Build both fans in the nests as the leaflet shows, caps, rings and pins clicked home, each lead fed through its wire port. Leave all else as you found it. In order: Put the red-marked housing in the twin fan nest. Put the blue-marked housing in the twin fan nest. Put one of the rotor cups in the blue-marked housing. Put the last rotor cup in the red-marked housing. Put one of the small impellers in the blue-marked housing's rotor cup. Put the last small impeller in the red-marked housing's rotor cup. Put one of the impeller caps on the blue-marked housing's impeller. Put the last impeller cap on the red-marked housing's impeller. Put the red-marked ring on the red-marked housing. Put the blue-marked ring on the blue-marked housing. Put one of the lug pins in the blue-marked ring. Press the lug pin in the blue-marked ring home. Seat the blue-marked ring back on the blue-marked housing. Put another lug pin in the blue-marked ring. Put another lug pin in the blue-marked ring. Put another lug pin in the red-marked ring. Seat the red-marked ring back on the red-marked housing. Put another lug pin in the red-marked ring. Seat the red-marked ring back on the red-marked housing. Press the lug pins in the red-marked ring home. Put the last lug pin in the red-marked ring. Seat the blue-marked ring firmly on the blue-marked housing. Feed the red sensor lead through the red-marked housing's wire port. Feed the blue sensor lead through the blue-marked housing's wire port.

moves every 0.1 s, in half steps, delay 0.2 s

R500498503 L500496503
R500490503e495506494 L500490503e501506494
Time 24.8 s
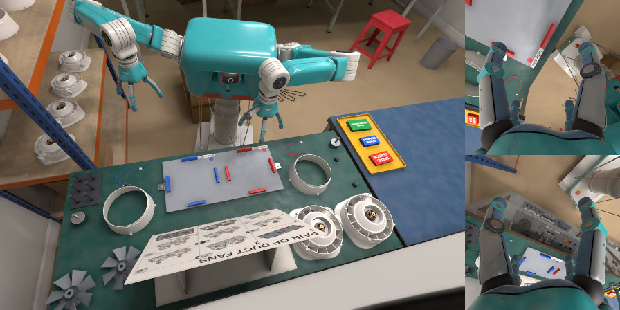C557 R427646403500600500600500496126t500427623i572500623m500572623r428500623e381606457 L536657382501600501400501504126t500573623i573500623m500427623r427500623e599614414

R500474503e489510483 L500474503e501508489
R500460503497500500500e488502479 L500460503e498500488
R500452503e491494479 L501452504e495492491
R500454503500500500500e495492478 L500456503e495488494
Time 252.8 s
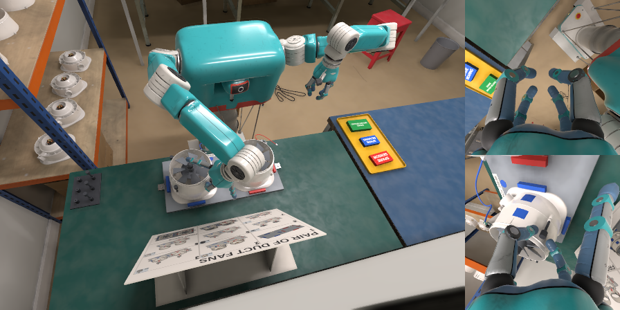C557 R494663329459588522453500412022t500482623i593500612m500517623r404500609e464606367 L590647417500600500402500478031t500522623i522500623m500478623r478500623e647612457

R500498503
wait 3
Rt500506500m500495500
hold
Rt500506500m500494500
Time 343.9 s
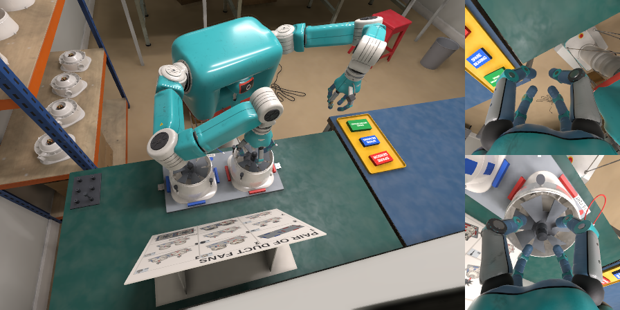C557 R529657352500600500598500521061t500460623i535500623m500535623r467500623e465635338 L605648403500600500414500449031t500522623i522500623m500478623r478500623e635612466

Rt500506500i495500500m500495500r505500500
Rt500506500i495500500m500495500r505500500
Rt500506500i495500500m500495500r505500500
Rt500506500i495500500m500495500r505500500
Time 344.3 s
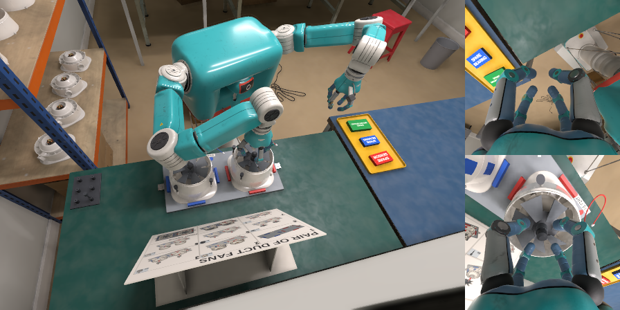C557 R529657352500600500598500521049t500467623i530500623m500529623r473500623e465635338 L605648403500600500414500449031t500522623i522500623m500478623r478500623e635612466

Rt500506500i495500500m500495500r505500500
Rt500506500i495500500m500495500r505500500
Rt500506500i495500500m500495500r505500500
Rt500506500i495500500m500495500r505500500
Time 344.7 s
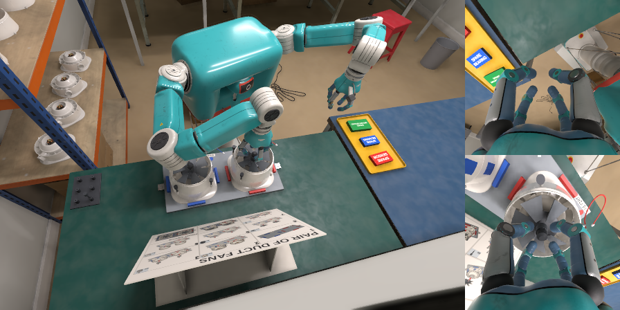C557 R529657352500600500598500521038t500473623i525500623m500524623r478500623e465635338 L605648403500600500414500449031t500522623i522500623m500478623r478500623e635612466

Rt500506500i494500500m500495500r505500500
Rt500506500i494500500m500495500r505500500
Rt500506500i494500500m500494500r505500500
Rt500506500i494500500m500494500r501500500
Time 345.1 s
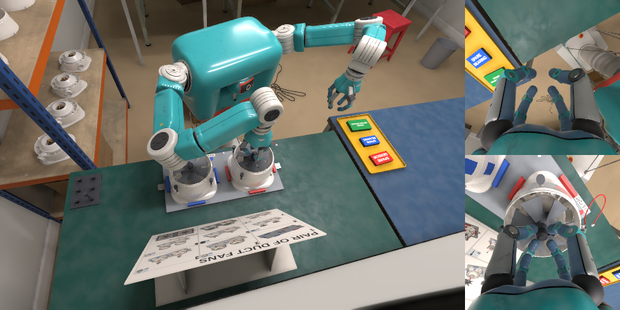C557 R529657352500600500598500521023t500481624i518500623m500518623r484500623e465635338 L605648403500600500414500449031t500522623i522500623m500478623r478500623e635612466

Rt500506500i494500500m500494500
Rt500506499i494500499m500499499
R498502501t500505497i492500496m500491496r508500497
R500510500t500506496i491500494m500489494r511500495
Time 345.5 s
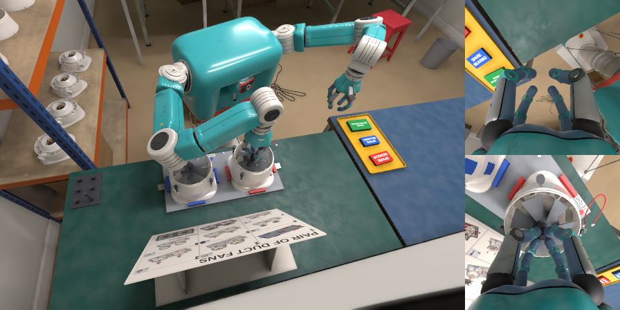C557 R529657352500600500598500521012t500488624i513500624m500514624r486500624e465635338 L605648403500600500414500449031t500522623i522500623m500478623r478500623e635612466

R500516500
R498522501i492500496r508500496
R498522501r508500496
R500522500
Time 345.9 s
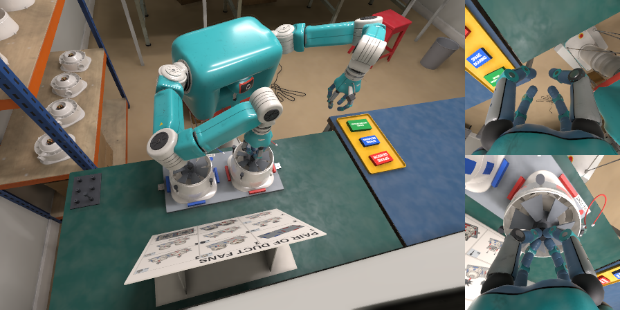C557 R529657353501600499598500521009t500490623i511500623m500512623r488500623e465635338 L605647403500600500414500449031t500522623i522500623m500478623r478500623e635612466

hold
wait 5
R500508500t500504499i494500498m500493498r506500498
R500494500t500501499i498500499m500498499r502500499
R500484500t500499500i501500500m500501500r499500500
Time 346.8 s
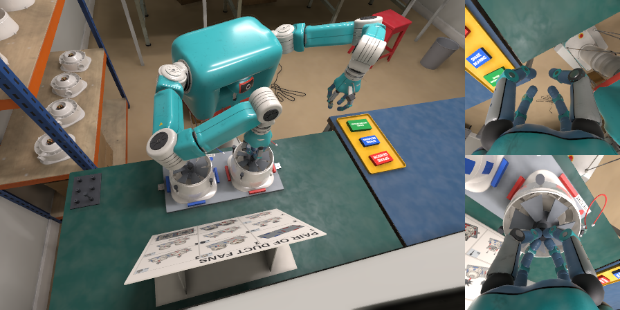C557 R529657353501600499598499521009t500490623i511500622m500513623r488500622e465636338 L605647403500600500414500449031t500522623i522500623m500478623r478500623e635612466

R498476501500502500500t500498500i502500500m500502500r497500500e500476503
R500480503500508500500t500493500i507500500m500506500r493500500e491472502
R500490503500516500500t500485500i515500500m500514500r485500500e488470502
R500498503500524500500t500478500i522500500m500521500r478500501e488472502
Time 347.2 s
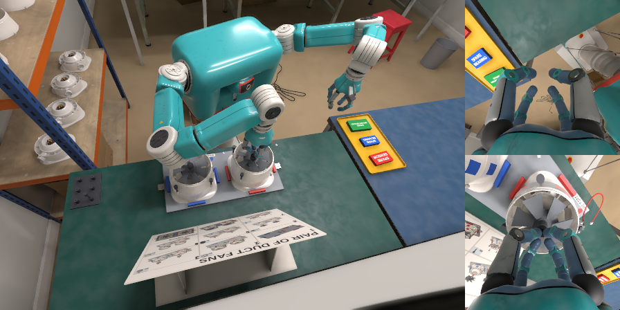C557 R529654352500600500598500520010t500489623i511500623m500513623r488500622e465633338 L605647403500600500414500449031t500522623i522500623m500478623r478500623e635612466

R498496501500526500500t500474500i527500500m500527500r473500501e485468504
R498496501500526500500t500473501i529500501m500529501r471500501e485470504
R498498501500526500500t500473500i530500500m500529500r471500500e488474504
R500498500500526500500t500473500i529500500m500529500r471500500e489470506
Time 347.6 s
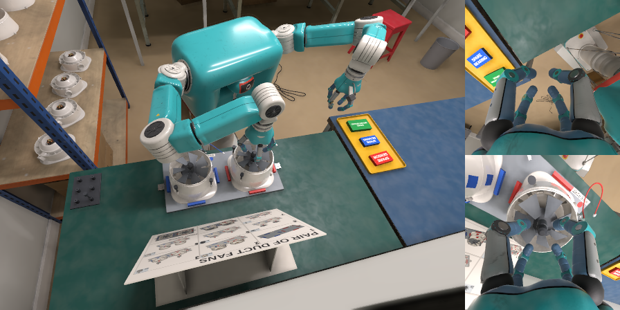C557 R529653353500600499600500502059t500463623i535500623m500536623r464500623e463626339 L605647403500600500414500449031t500522623i522500623m500478623r478500623e635612466

R500496503502526499500t500475498i529500497m500529496r471500496e489472506
R500498503502526499500t500475493i528500492m500528491r472500490
R500498500500524500500t500482493i519500492m500518492r482500492
R499498498500526500500t500488494m500510494
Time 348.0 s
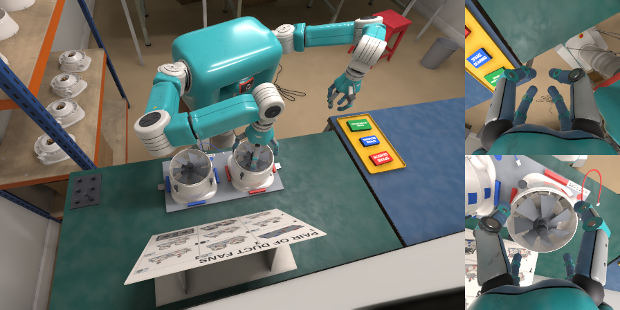C557 R529653353500600500598500481126t500430623i570500623m500571623r428500623e460620340 L605647403500600500414500449031t500522623i522500623m500478623r478500623e635612466

R498498501500526500500
R498498501500526500500t500497498r499500499
R498498501500526500500t500500499
R498496501500526500500t500501500e497490503
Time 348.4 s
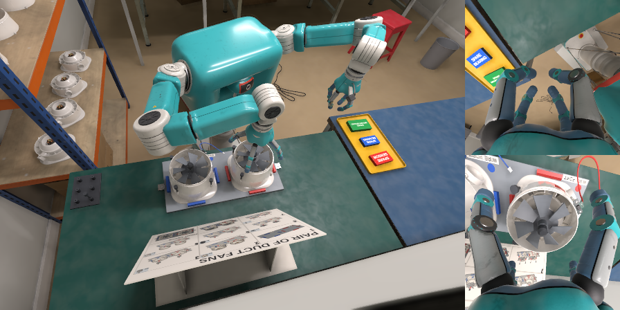C557 R529654352500600500593500462126t500414616i584500616m500584616r415500616e460619340 L605647403500600500414500449031t500522623i522500623m500478623r478500623e635612466

R498496501500526500500
R500496500500526500500
R501498502500526500500
R500498503500526500500
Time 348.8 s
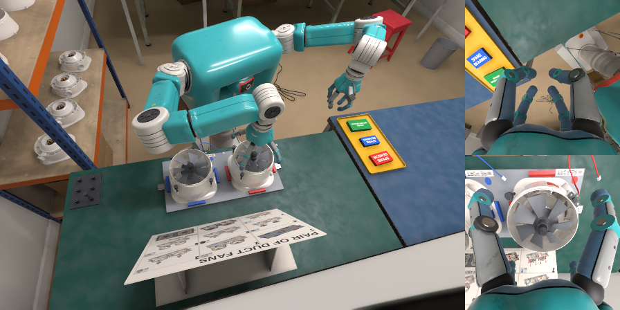C557 R529653352500600500583500444126t500415615i585500616m500585615r415500615e459617340 L605647403500600500414500449031t500522623i522500623m500478623r478500623e635612466

R498498501500524500500
R498498501500524500500
R498498501500526500500
R498498501500526500500
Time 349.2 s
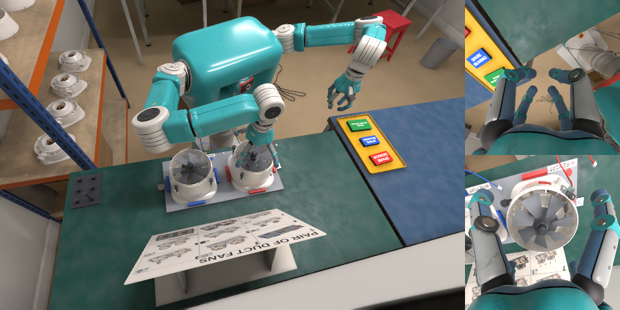C557 R529653352500600500570500429126t500415615i585500616m500585615r415500615e459617341 L605647403500600500414500449031t500522623i522500623m500478623r478500623e635612466

R498496501500526500500
R500496500500526500500
R500498500500526500500
R500498503500526500500
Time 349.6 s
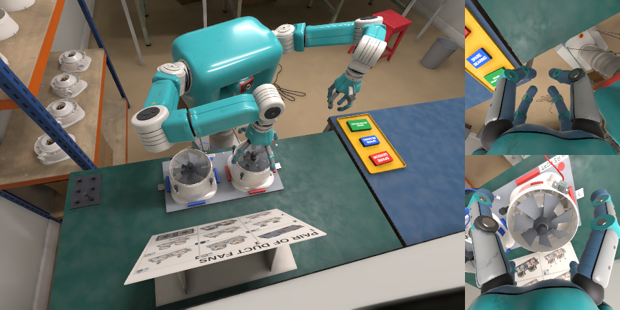C557 R529653352500600500555500416126t500415615i585500616m500585615r415500615e459616341 L605647403500600500414500449031t500522623i522500623m500478623r478500623e635612466

R498496501500526500500
R498496501500526500500
R500498500500524500500e497492503
R500498500500522500500
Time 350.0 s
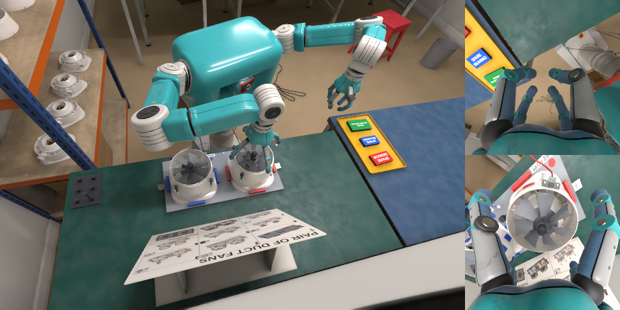C557 R529653352500600500537500407126t500415615i585500616m500585615r415500615e459616341 L605647403500600500414500449031t500522623i522500623m500478623r478500623e635612466

R498496501500518500500
hold
R500498503500502500500
hold
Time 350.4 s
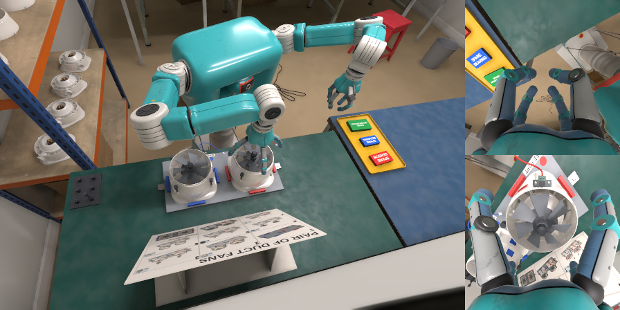C557 R529653352500600500522500402126t500415615i585500616m500585615r415500615e459614342 L605648403500600500414500449031t500522623i522500623m500478623r478500623e635612466

hold
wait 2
R497512503
R497528503
R497536503
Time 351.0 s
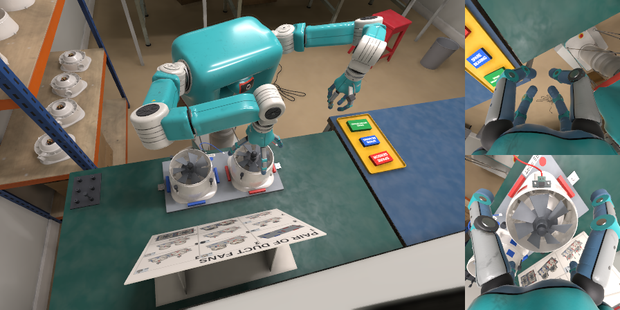C557 R529654352500600500522500402126t500415615i585500616m500585615r415500615e459614342 L605647403500600500414500449031t500522623i522500623m500478623r478500623e635612466

R497538503
R498534501
R498530501500502500500
R500516503
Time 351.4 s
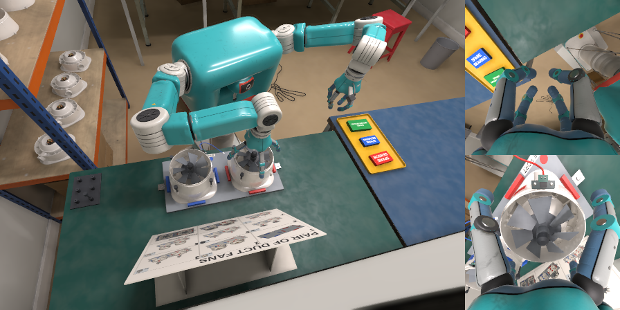C557 R529661352500600500522500402126t500415615i585500616m500585615r415500615e458618340 L605648403500600500414500449031t500522623i522500623m500478623r478500623e635612466

R500504503
hold
hold
Rt500504503i496500503m500497503r504500503
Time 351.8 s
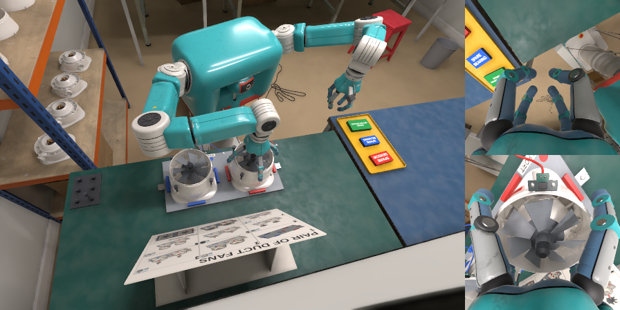C557 R529666352500600500521500402126t500415615i585500616m500585615r415500615e458620340 L605648403500600500414500449031t500522623i522500623m500478623r478500623e635612466

Rt500505503i495500503m500496503r505500503
Rt500505503i495500503m500495503r505500503
Rt500505503i495500503m500493504r505500503
Ri496500503r504500503
Rt500503502i496500503m500496503r504500503
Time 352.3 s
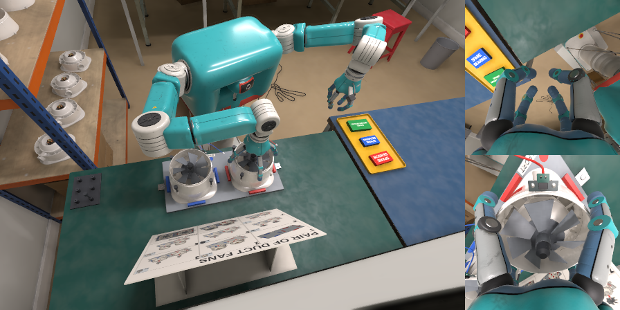C557 R529666352500600500521500402126t500419618i582500618m500583617r418500618e458620340 L605648403500600500414500449031t500522623i522500623m500478623r478500623e635612466

Rt500503502i501500500m500501500r505500503
Rt500503502m500501499r501500500
R498498501t500499499i495500502m500495502r504500501
Rt500508502i479500507m500480507r517500505
Rt500506502i483500506m500484506r513500505
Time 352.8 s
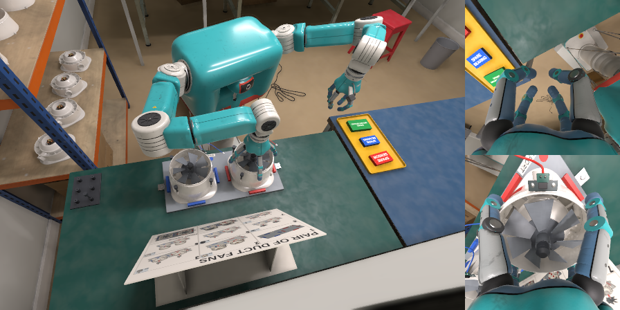C557 R529666352500600500521500402126t500423621i580500619m500580619r422500620e458620340 L605648403500600500414500449031t500522623i522500623m500478623r478500623e635612466

Rt500506502i486500505m500487505
R498500501t500507503i487500505m500488505r513500505
R498506501t500508503i485500505m500486505r515500505
R498512501t500509503i484500506m500484506r517500506
R498518501t500510503i482500506m500482506r518500506
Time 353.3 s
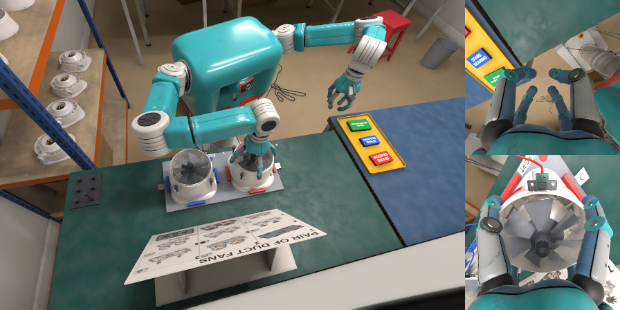C557 R529666352500600500521500402126t500425621i576500621m500576621r425500621e458620340 L605648403500600500414500449031t500522623i522500623m500478623r478500623e635612466

R498524501t500511504i480500506m500481506r520500506
Rt500512504i477500507m500478507r523500507
Rt500513505i476500507m500476507r524500507
Rt500514505i474500507m500474507r526500507
Rt500515505i472500507m500472507r528500507
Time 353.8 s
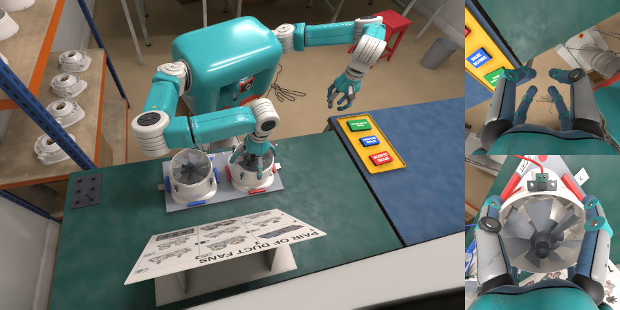C557 R529666352501600499521499402126t500425621i575500621m500576621r425500621e458620340 L605647403500600500414500449031t500522623i522500623m500478623r478500623e635612466

Rt500516505i470500507m500471507r529500507
Rt500517505i469500507m500469507r531500507
Rt500519505i467500507m500468507r533500507
Rt500520505i466500507m500466507r534500507
Rt500521506i464500507m500464507r536500507
Rt500522506i462500507m500463507r538500507
Rt500523506i461500507m500461507r539500507
Rt500524506i459500507m500459507r541500507
R498520501
R498506501
R498494501
R498490501
R497492503
R498500504
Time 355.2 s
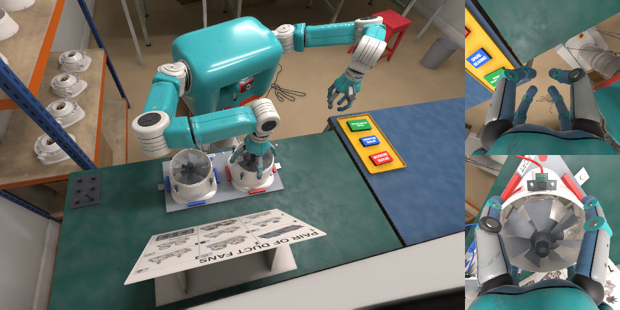C557 R529666352500600500521500402126t500426621i575500621m500575621r426500622e458620340 L605648403500600500414500449031t500522623i522500623m500478623r478500623e635612466

R498506501
R498504501
hold
hold
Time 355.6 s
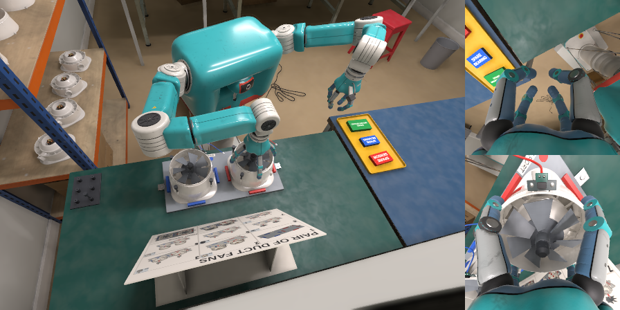C557 R529666352500600500521500402126t500425621i575500621m500575621r426500622e458620340 L605647403500600500414500449031t500522623i522500623m500478623r478500623e635612466

hold
hold
Rt500512504i480500506m500480506r520500506
R498502501t500501500i500500501m500500501r500500501
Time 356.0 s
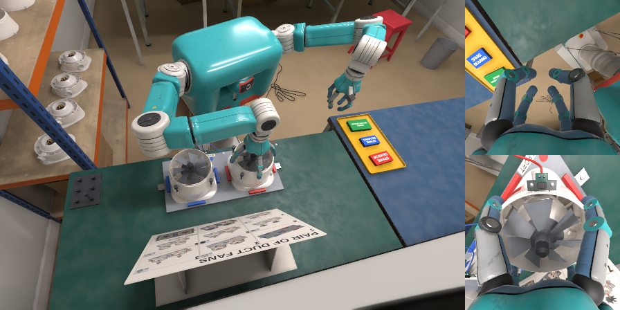C557 R529666352500600500521500402126t500425621i575500621m500575621r426500622e458620340 L605647403500600500414500449031t500522623i522500623m500478623r478500623e635612466

R498500501t500499500i501500499m500501500r499500500
R500498500t500497499i502500498m500502499r498500499e498494501
R498496501t500497499i502500498m500502499r498500499
R498490501t500493495i508500495m500506496r494500496
R498472501t500491494i512500492m500510493r490500493
R500454500t500494496i508500495m500507495r493500495
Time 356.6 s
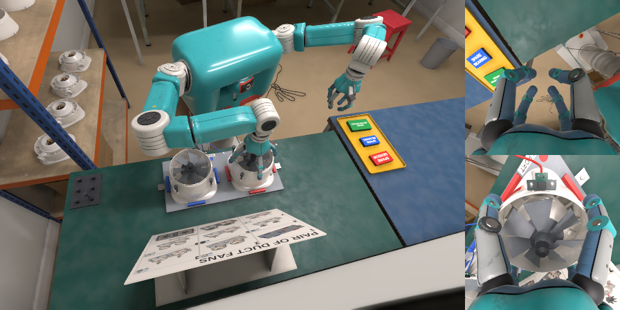C557 R529666352500600500521500402126t500422620i578500620m500578620r422500620e458619340 L605647403500600500414500449031t500522623i522500623m500478623r478500623e635612466

R498448501i502500499m500503498r497500498
R498452501i498500502
R498468501i498500502m500499501
Rt500501500
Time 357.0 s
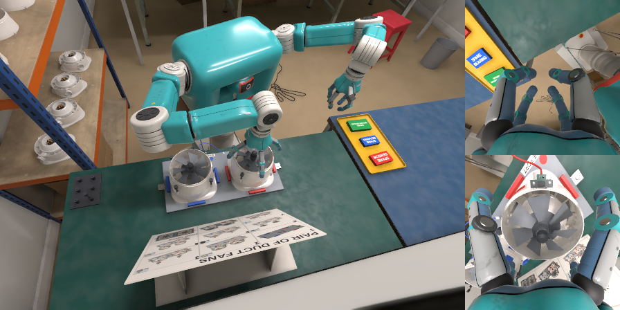C557 R529658352500600500521500402126t500414615i587500614m500586615r414500615e458616341 L605647403500600500414500449031t500522623i522500623m500478623r478500623e635612466

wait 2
R500498503
hold
R501500502
hold
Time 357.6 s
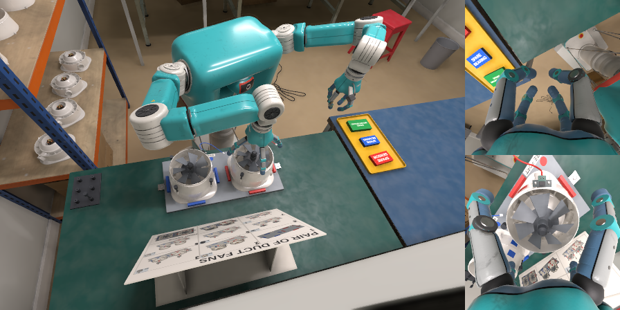C557 R529654352500600500521500402126t500415615i585500616m500586615r414500615e459614341 L605647403500600500414500449031t500522623i522500623m500478623r478500623e635612466

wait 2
Rt500500501m500499500
Rt500503503i503500498m500496502r497500498
Rt500508506i507500496m500492505r493500496
Rt500511507i510500494m500489507r491500494
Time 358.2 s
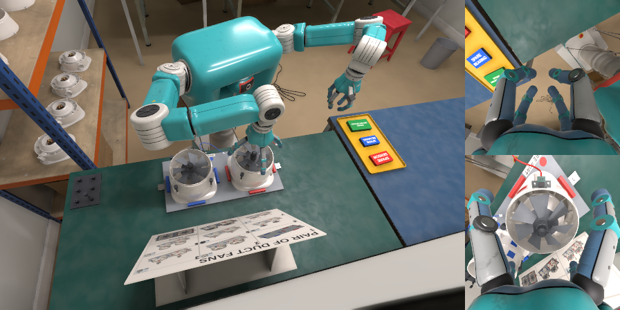C557 R529654352500600500521500402126t500415616i585500616m500585616r414500615e459615341 L605647403500600500414500449031t500522623i522500623m500478623r478500623e635612466

Rt500509505r493500495
Ri504500497r495500497
Rm500497502
hold
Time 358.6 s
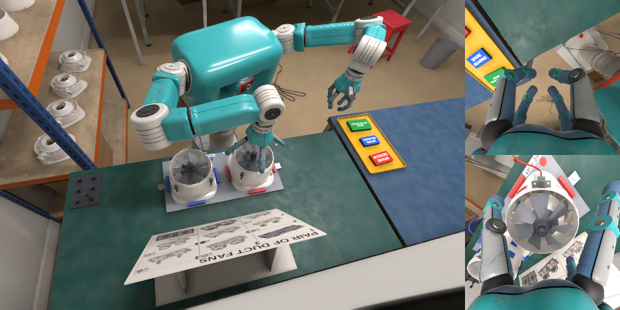C557 R529654352500600500521500402126t500426623i595500609m500575622r406500610e459615341 L605647403500600500414500449031t500522623i522500623m500478623r478500623e635612466

hold
R496492495503518497500t500509500m500491500
R494488489507540496500t500512500m500487500
R493486485510554497500t500512500
R493486482513562497500t500509499m500490499
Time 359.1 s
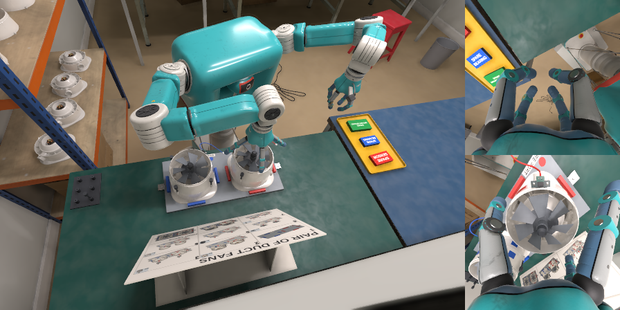C557 R529654352501600501516501401126t500429623i596500609m500571624r404500608e458615341 L605648403500600500414500449031t500522623i522500623m500478623r478500623e635612466

R492488481514564499500t500507500m500489500e477490503
R491490479514564499500t500505500m500489500e477492503
R491492479516564500500t500505500m500488500
R491496479517564502500t500506500m500489500
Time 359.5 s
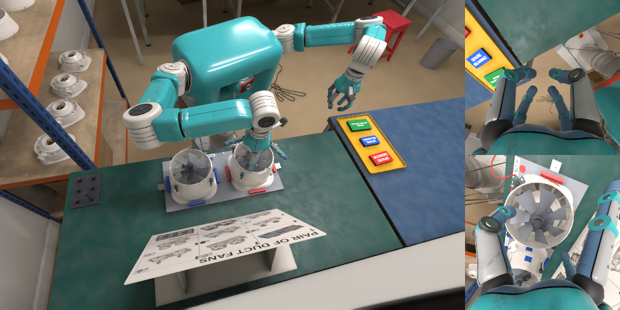C557 R528652348505599509471510405100t500443623i596500609m500556623r404500608e454613342 L605648403500600500414500449031t500522623i522500623m500478623r478500623e635612466

R491498479518564503500t500507500m500488500
R489500478518562506500t500508500m500488500
R491504479519562508500t500508500m500488500
R491506479519562508500t500508500m500488500
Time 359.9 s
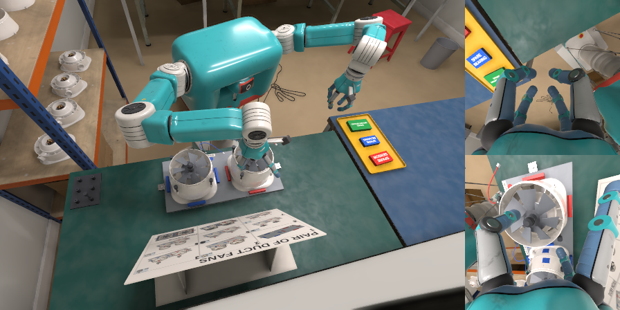C557 R526651343511598518429521432080t500450623i596500609m500543623r404500608e449614342 L605647403500600500414500449031t500522623i522500623m500478623r478500623e635612466

R491508479520562509500t500511500m500487500
R492510481522562511500t500512500m500487500e486500501
R493510482523562512500t500512500m500489500
R493512485524560514500t500512500m500494500
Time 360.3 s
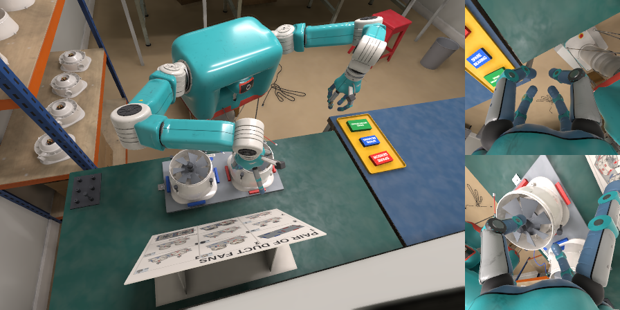C557 R524653338516595526406523476055t500460623i596500609m500529624r404500608e446615341 L605647403500600500414500449031t500522623i522500623m500478623r478500623e635612466

R493516485524558514500t500512500m500496500
R494514487523556515500t500502499m500495498
R495514491521548514500t500508496i498500501m500485493r503500503
R496512495517538512500t500504500i500500499m500498499r500500501
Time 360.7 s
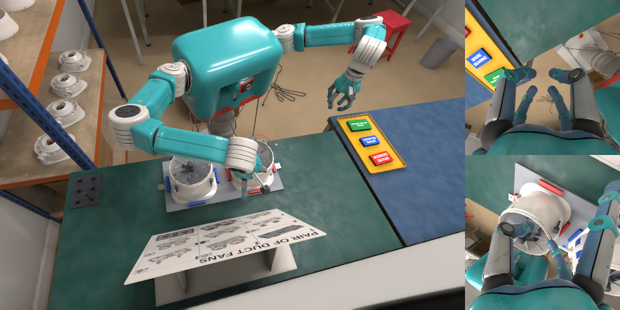C557 R523656334521591535404513525031t500476623i596500609m500519624r404500608e444616341 L605648403500600500414500449031t500522623i522500623m500478623r478500623e635612466

R497504497509520508500t500510497i499500500m500490495r502500502
R498498501503506503500t500514494i496500503m500484490r503500503
Rt500498501i502500499m500504502r499500499
R498498501t500495504m500512506
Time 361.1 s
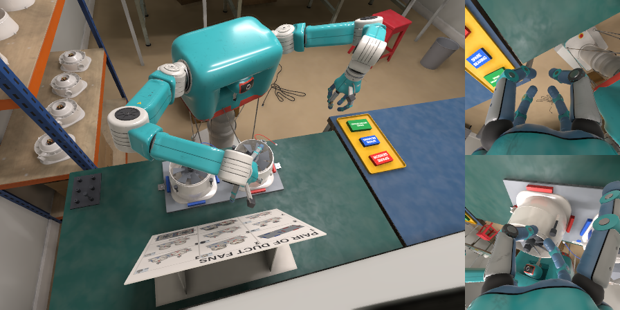C557 R522659333524588540415500552016t500482622i595500609m500512620r405500610e443618341 L605648403500600500414500449031t500522623i522500623m500478623r478500623e635612466

hold
Rm500508503
hold
hold
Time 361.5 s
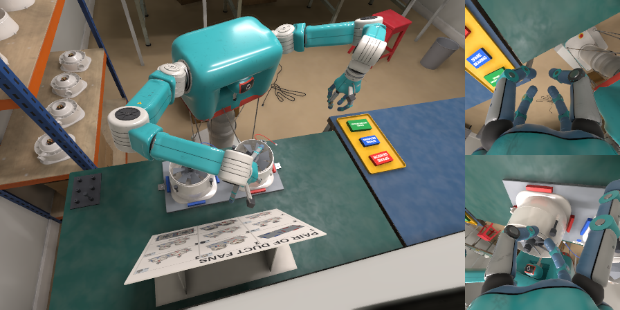C557 R522659333524589540415500552019t500483623i597500608m500515622r405500609e443618341 L605648403500600500414500449031t500522623i522500623m500478623r478500623e635612466

R498506501
R498514501500500497500
R498514501
R498510501
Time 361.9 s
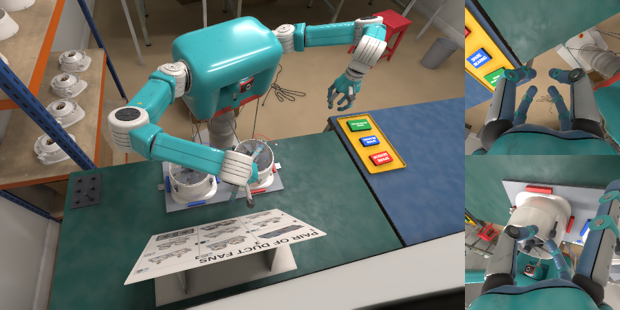C557 R522660333524588540415500552022t500482624i597500608m500517623r404500609e443618341 L605648403500600500414500449031t500522623i522500623m500478623r478500623e635612466

R498510501
R500514500
Rm500502502
Rm500503503
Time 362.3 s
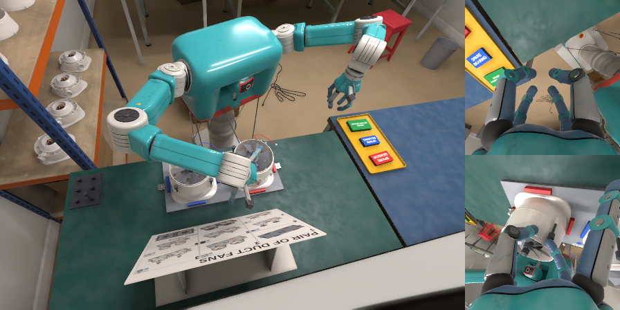C557 R522662333525588540415501552021t500482624i597500608m500516621r404500609e442619341 L605647403500600500414500449031t500522623i522500623m500478623r478500623e635612466

hold
Rm500504504
hold
Rm500505504
hold
Rm500506504
hold
Rm500507505
hold
Rm500508505
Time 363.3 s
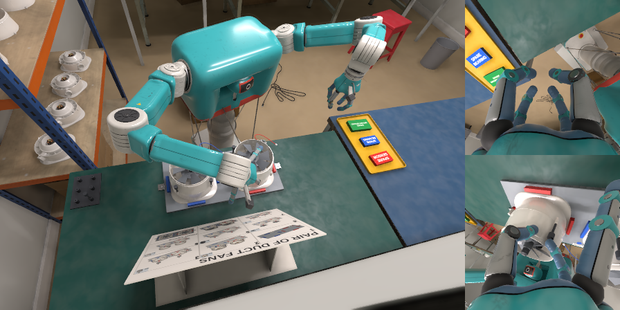C557 R522662333525588540415501552020t500482624i597500608m500516622r404500609e442619341 L605647403500600500414500449031t500522623i522500623m500478623r478500623e635612466

hold
Rm500509504
hold
Rm500509504
Rm500510504
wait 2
R500504500m500510504
R500496500
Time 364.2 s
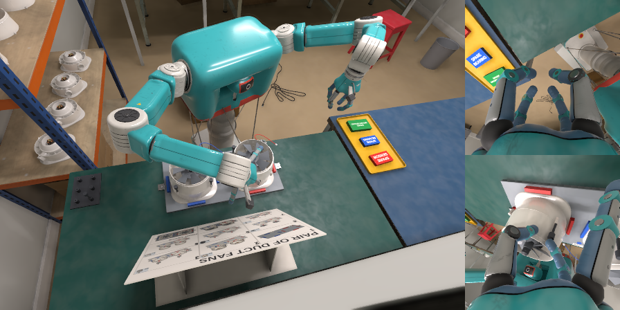C557 R522662333525588540415501552021t500482624i597500608m500516623r404500609e443619341 L605647403500600500414500449031t500522623i522500623m500478623r478500623e635612466

R500494503m500510504
hold
hold
Rm500497498
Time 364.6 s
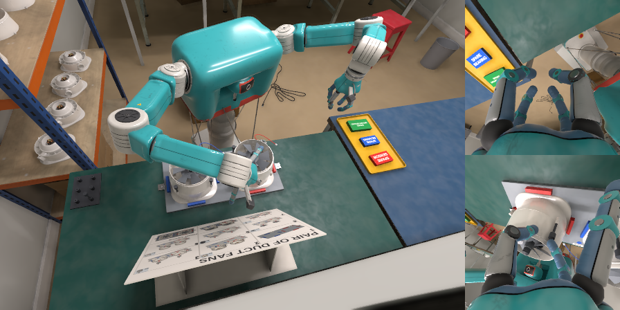C557 R522661333525588540415500552026t500482624i597500608m500521625r404500609e443619341 L605648403500600500414500449031t500522623i522500623m500478623r478500623e635612466

Rm500493497
Rm500493497
R500500500m500495498
R500508500m500496498
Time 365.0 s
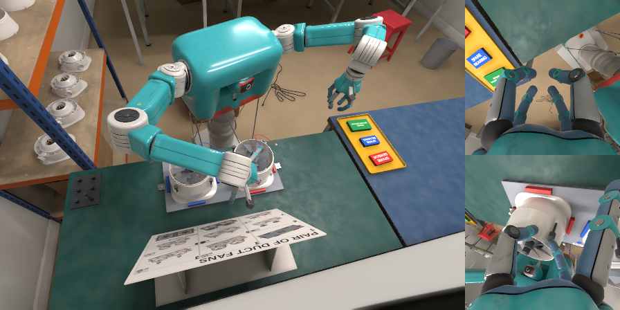C557 R522661333525588540415501552027t500482624i597500608m500523625r404500609e443619341 L605647403500600500414500449031t500522623i522500623m500478623r478500623e635612466

R498514501
R500518500
R502520499
hold
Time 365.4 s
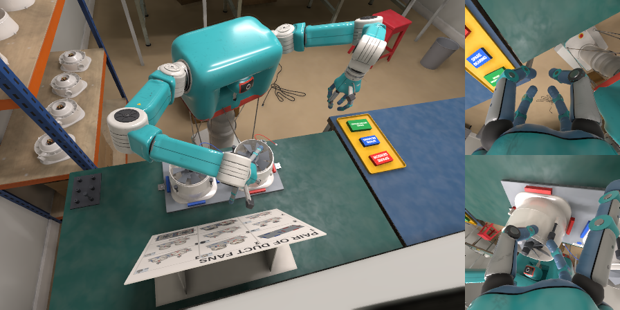C557 R522662333525588540415501552023t500482624i597500608m500518622r404500609e442619341 L605647403500600500414500449031t500522623i522500623m500478623r478500623e635612466

R500518497m500500502
Rm500500503
hold
Rm500501504
hold
R502520496498502501500
hold
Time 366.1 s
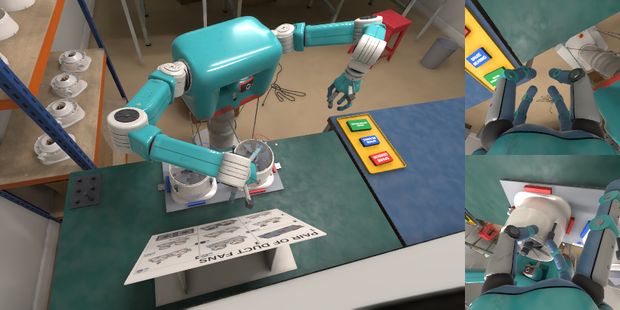C557 R522662333525588540415500552021t500482623i597500608m500517622r404500609e442620341 L605647404500600500414500449031t500522623i522500623m500478623r478500623e635612466

Rm500502504
R502520499m500503504
hold
hold
